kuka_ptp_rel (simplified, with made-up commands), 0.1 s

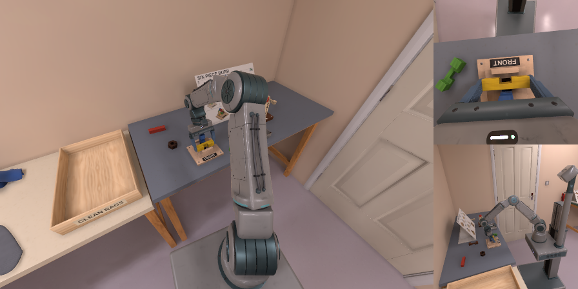R joints 23 41 29 90 -21 75 4, 548 -46 56, -34 -5 -94, -14 99 0, 95. Torso joints 461. Base. Camera -2 119 635, 65 -27 -71, -39 -92 0

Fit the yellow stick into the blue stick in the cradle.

PTP_REL {A1 -0.11, A2 0.26, A3 -0.07, A4 -0.25, A5 -0.06, A6 0.00, A7 0.02}
GRIP(84.7)
